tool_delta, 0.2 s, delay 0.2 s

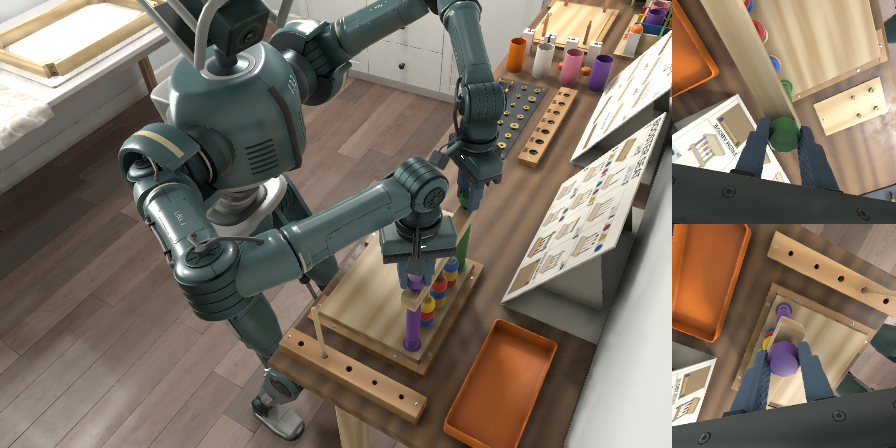R 79 710 556, 0 100 0, -100 0 -8, 29. L 197 709 741, -1 100 -1, -33 0 94, 29. Base. Camera 943, -5 72 70, 100 7 0

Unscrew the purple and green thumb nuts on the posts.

R500500501499499401515 L500500500499499402515 B500500500
